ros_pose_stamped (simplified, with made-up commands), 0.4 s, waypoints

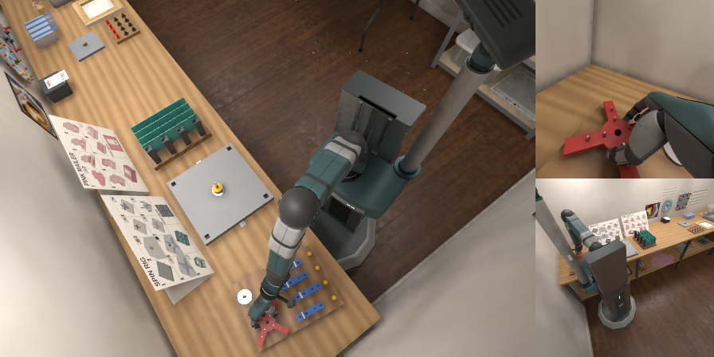R 621 105 845, 15 39 -91, 93 -37 0, 33, tips 15 12 124, 16 78 125, 6 44 64. Base. Camera 568 196 2100, -27 -33 -90, -65 75 -8
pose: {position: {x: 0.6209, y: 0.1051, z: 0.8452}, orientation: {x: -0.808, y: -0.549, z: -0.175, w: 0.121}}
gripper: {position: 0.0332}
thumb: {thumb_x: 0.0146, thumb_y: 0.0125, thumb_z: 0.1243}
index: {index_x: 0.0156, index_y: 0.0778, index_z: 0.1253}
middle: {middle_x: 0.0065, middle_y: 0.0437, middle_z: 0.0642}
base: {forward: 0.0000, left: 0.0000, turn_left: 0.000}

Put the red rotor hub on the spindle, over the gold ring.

pose: {position: {x: 0.6207, y: 0.1054, z: 0.8727}, orientation: {x: -0.809, y: -0.548, z: -0.175, w: 0.120}}
gripper: {position: 0.0186}
thumb: {thumb_x: 0.0166, thumb_y: 0.0323, thumb_z: 0.1213}
index: {index_x: 0.0175, index_y: 0.0579, index_z: 0.1214}
middle: {middle_x: 0.0065, middle_y: 0.0444, middle_z: 0.0631}
